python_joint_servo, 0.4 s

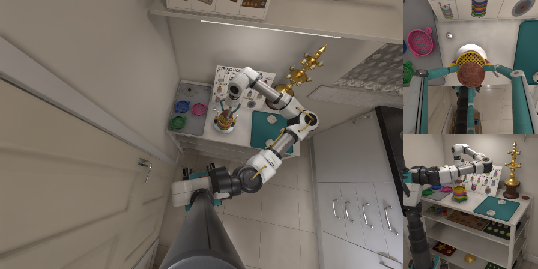R joints 96 63 -84 108 -85 99 7, 456 -263 191, 0 0 -100, -79 -61 0, 69, tips 0 -40 199, 35 22 200, -36 21 199. Torso joints 379. Base. Camera 49 -18 1016, 33 -5 -94, -17 -99 0
arm.servo_j([1.670, 1.098, -1.463, 1.880, -1.490, 1.730, 0.130])
arm.gripper.move(0.069)
arm.move_thumb(0.000, -0.040, 0.199)
arm.move_index(0.035, 0.022, 0.200)
arm.move_middle(-0.036, 0.021, 0.199)
torso.move(0.379)
base.move(0.000, 0.000, 0.000)

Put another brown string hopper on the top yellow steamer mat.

arm.servo_j([1.571, 1.113, -1.496, 1.904, -1.570, 1.626, 0.131])
arm.gripper.move(0.054)
arm.move_thumb(0.000, -0.033, 0.198)
arm.move_index(0.026, 0.017, 0.198)
arm.move_middle(-0.025, 0.015, 0.198)
